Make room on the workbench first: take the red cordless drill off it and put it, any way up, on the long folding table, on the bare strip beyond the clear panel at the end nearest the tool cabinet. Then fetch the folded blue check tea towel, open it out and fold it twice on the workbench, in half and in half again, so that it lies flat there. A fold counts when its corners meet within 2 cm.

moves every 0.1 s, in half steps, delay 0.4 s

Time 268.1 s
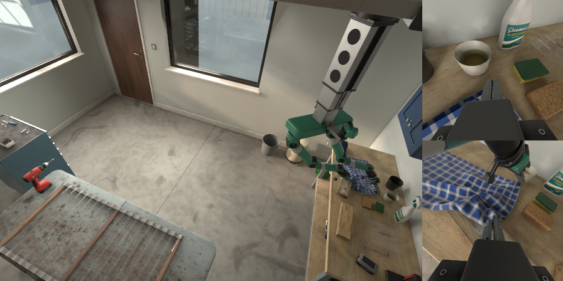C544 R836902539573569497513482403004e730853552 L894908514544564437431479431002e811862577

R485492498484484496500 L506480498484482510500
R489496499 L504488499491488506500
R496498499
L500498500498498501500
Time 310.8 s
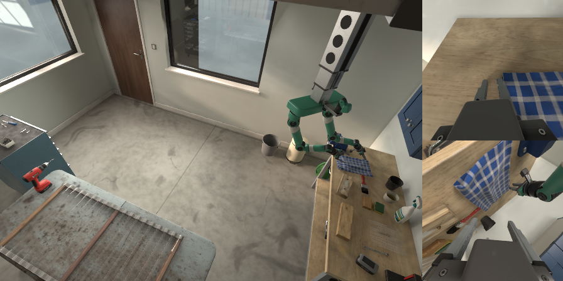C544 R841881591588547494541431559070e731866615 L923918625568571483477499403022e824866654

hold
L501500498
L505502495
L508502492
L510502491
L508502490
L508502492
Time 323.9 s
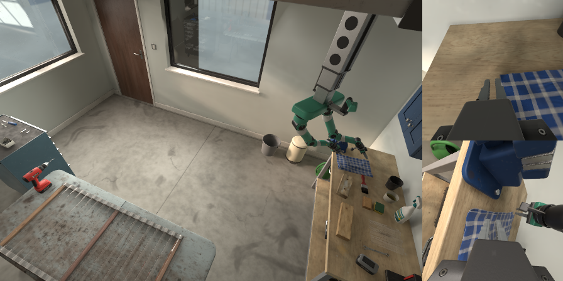C544 R863911633581558497558419494013e755857625 L925915624566572477466500406012e827863659

R500518500 L496516501
R500518500499498502500 L496516501
L498510501
R500504500
R500502500500500500500
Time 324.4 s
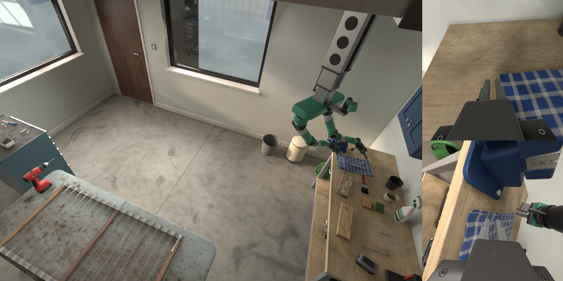C544 R863911633581559498558419495013e755857625 L925915623566572477466500406012e827863659

hold
hold
hold
L500502500
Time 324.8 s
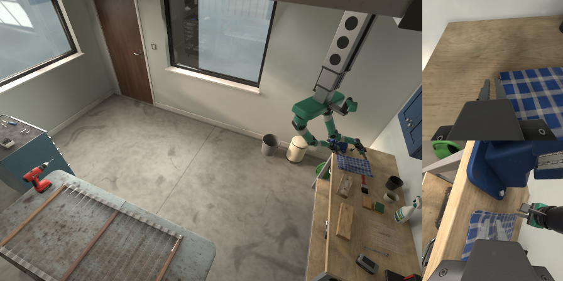C544 R863913633580559498559420496013e756856625 L924917623566572477466500406012e827863659

L500504500
L500506500
L500508500
L500510500501502502500
L500510500
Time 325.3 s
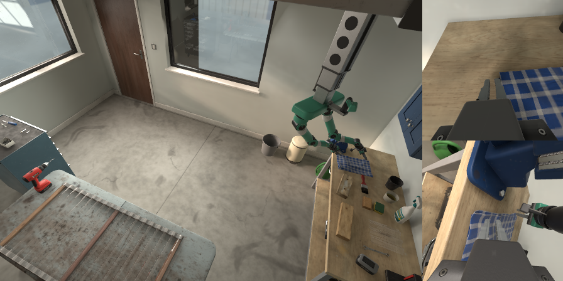C544 R863913633581559498559419495013e756856625 L924917624566572477466500406012e827863659

hold
hold
L498500501
hold
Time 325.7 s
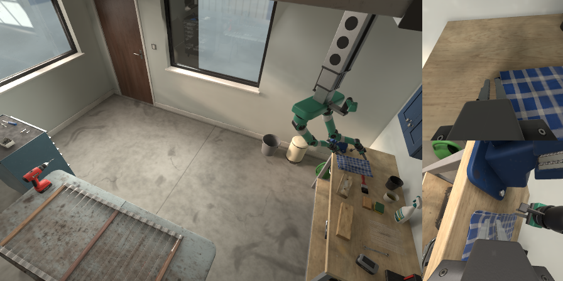C544 R863913633581559498559419495013e756856625 L924918623565572476466500406012e828863659

hold
hold
hold
hold
hold
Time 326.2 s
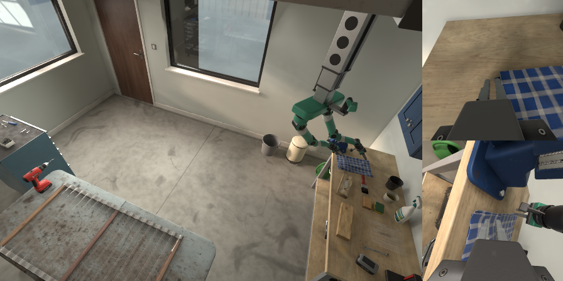C544 R863913633581559498559419495013e756856625 L924918624565572476466500406012e828863659

R500504500
R500508500
R500510500
R498508501
R498508501
R498508501
R498510501
R498510501
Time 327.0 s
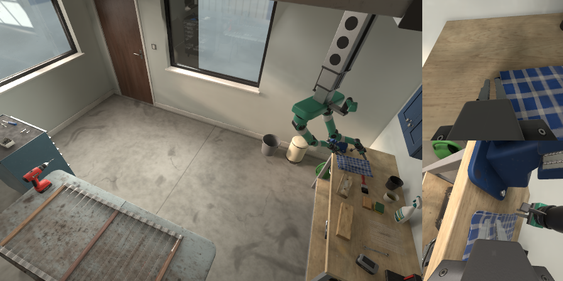C544 R863914633581559498559419496013e757856625 L924918623565572476466500406012e828863659

R500500500
hold
R498500501
hold
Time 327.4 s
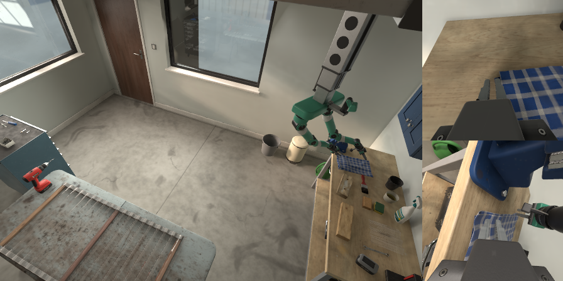C544 R863915633581559498559419495012e757855625 L924918623565572476466500406012e828863659

hold
hold
hold
L500502500
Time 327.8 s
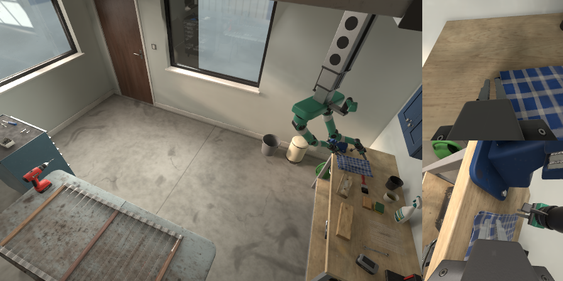C544 R863915633581559498559419495013e757855625 L924918623565572476466500406012e828863659

R496502501
R494502502
R490502503
R490502503
R488502503
R491502504
R491502504
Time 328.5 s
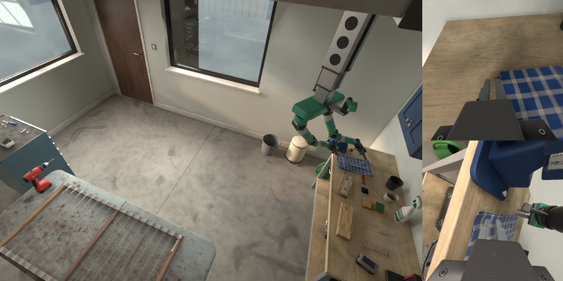C544 R862915633581559498559419495012e757856625 L924918623565572476466500406012e828863659

R491502504 L498502501
hold
R494502502
hold
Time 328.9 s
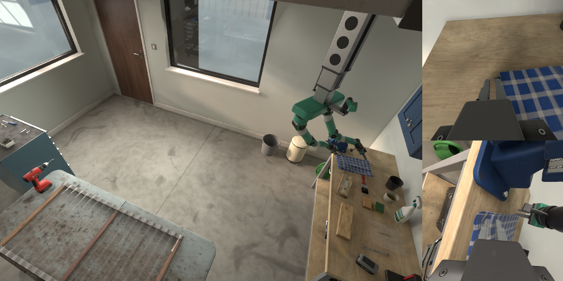C544 R861915634581559498559419495012e754858625 L924918623565572476466500406012e828863659

hold
hold
R496500501
R492500502
R491502504
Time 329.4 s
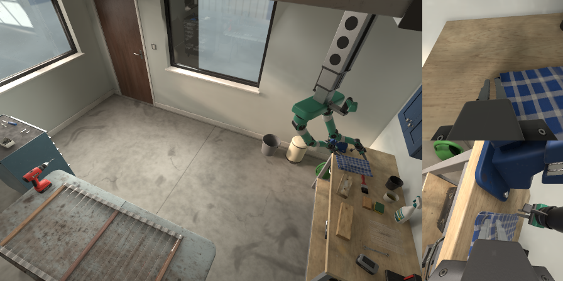C544 R860915634581559498559419495012e753858625 L924918623565572476466500406012e828863659

R491502504
hold
hold
hold
hold
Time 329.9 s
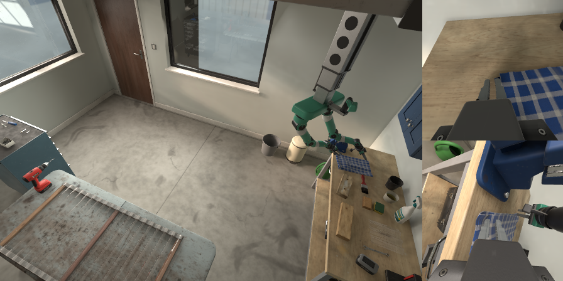C544 R859915634581559498559419495012e752859625 L924918623565572476466500406012e828863659

R498490501
R496476499
R496460499 L501496502
R493450496 L501488502
R490446492 L503480503
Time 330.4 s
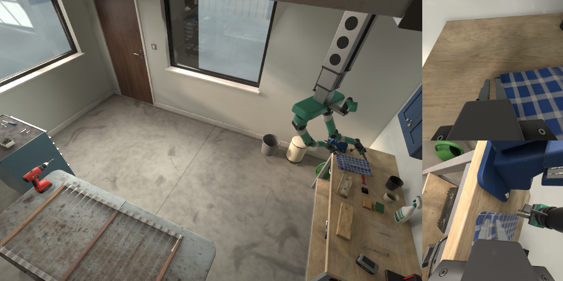C544 R859915634581559498559419495013e752860625 L924918623565572476466500406012e828863659

R486444487 L505474505
R480440478 L511470510499500498500
R474438472 L516466514499498496500
R472442470 L519468516
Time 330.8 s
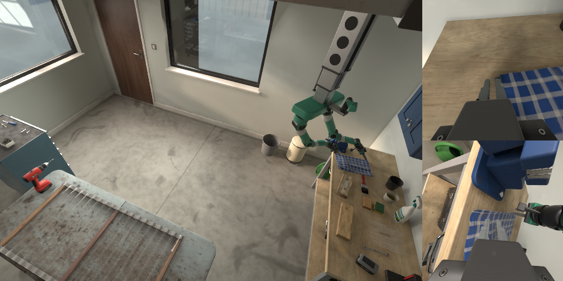C544 R858909634581559498559419495013e749861625 L924917624565572476466500406012e828863659

R476450473 L516472514499498496500
R485468483 L513482509
hold
R497496497
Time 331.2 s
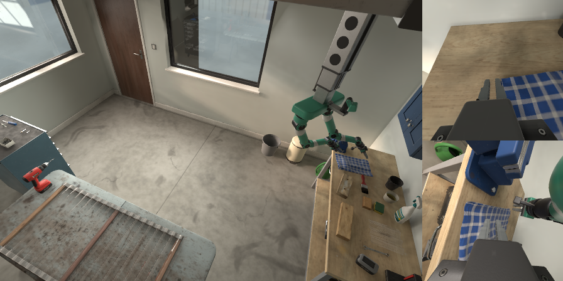C544 R854899631581559498559419495013e745864623 L926913625566572476466500406012e828863659

hold
hold
hold
R501502502508504498540
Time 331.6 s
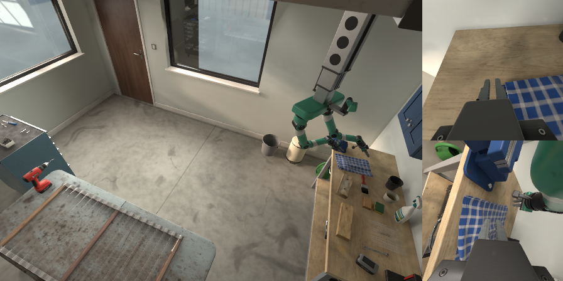C544 R852894628581559498559419495013e742866621 L928910627567571476467500406012e829863660

R499504504514510496540
R498508507523516494540
R498510507529520492540
R498510509537522490540
R498510509539524490540
R496510509541524489540
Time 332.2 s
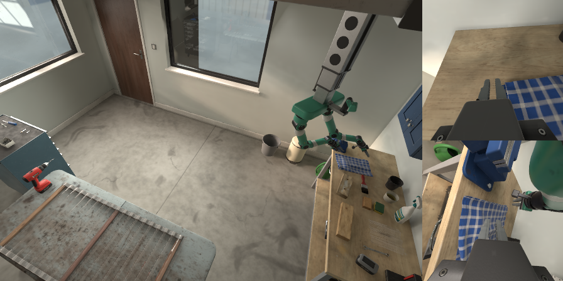C544 R852894628581558498558419492013e742866621 L928910627567571476467500406012e829862660

R496512509541526489540
R496512509541526489529
R496512509539526492500
R496510509539526492500
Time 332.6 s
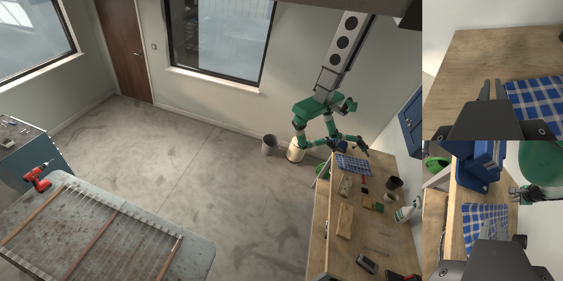C544 R851896629584555499552420470017e740867621 L928910627567571476467500406012e829863660

R496510509541526491500
R498510509541526489500
R496512509541524489500
R496512509541524489500
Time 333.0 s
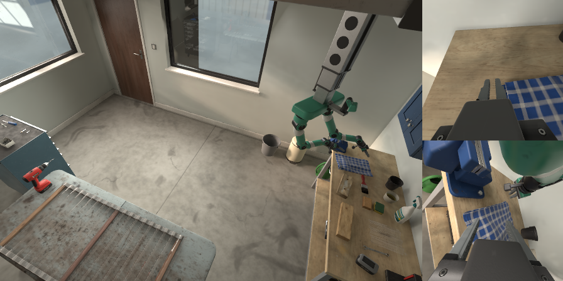C544 R851898631586550498540428443060e737868622 L928910627567571476467500406012e829862660

R496512507541526489500
R496512509541526489500
R498510509539526490500
R496512507539526492500
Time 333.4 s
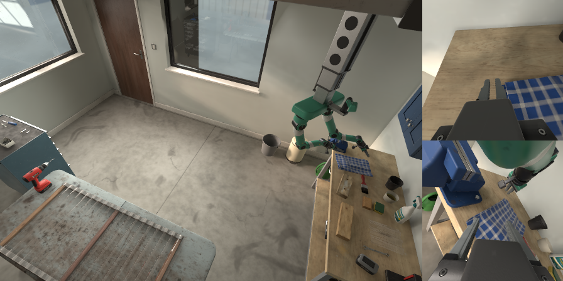C544 R850899632589546497528440425060e736869622 L928910627567571476467500406012e829863660

R496510507541526491500
R496512507541526489500
R496512507541526489500
R498512507539524490500
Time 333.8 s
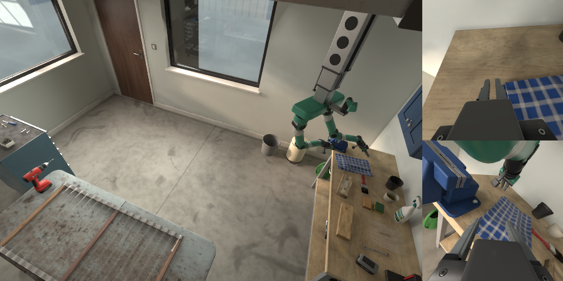C544 R850902633590542494514458410060e735869623 L928910627567571476467500406012e829863660

R498510507537522490500
R497508505531518492500
R497506505523514494500
R499504502
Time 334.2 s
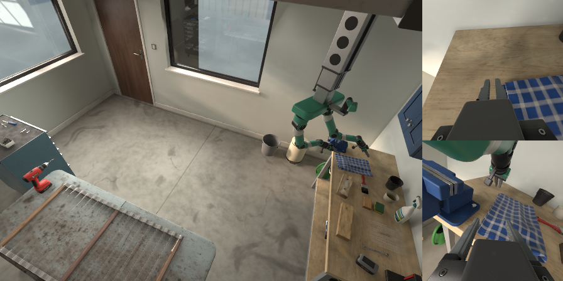C544 R849903635591539490498478402060e734869625 L928910627567571476467500406012e829863660

hold
R500500500502502499500
hold
hold
